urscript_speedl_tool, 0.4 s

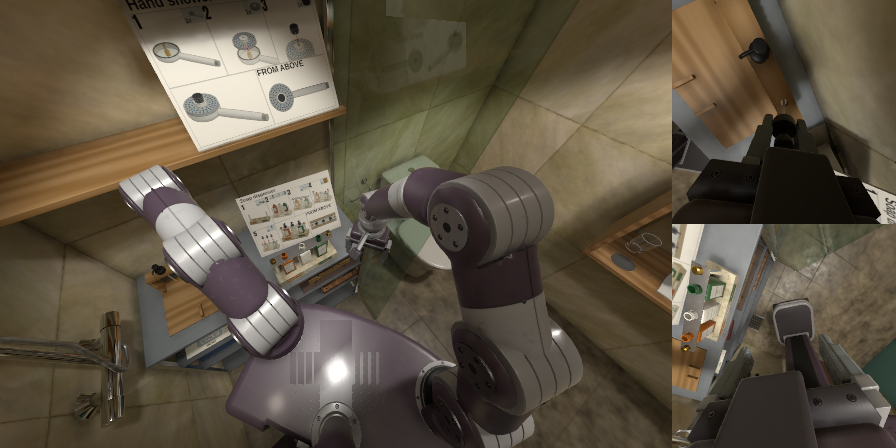R 91 607 325, 0 100 0, 94 0 -35, 94. L -502 749 449, -22 95 22, 10 -20 97, 32. Base. Camera 961, 0 81 58, 100 0 0

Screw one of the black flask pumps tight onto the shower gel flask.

speedl(in_tool([0.000, -0.002, 0.000, 0.00, 0.00, 0.00]), a=5) # right
rq_move(0) # right
speedl(in_tool([-0.133, 0.042, -0.170, 0.05, -0.17, 0.21]), a=5) # left
rq_move(196) # left
set_base([0.000, 0.000, 0.000])
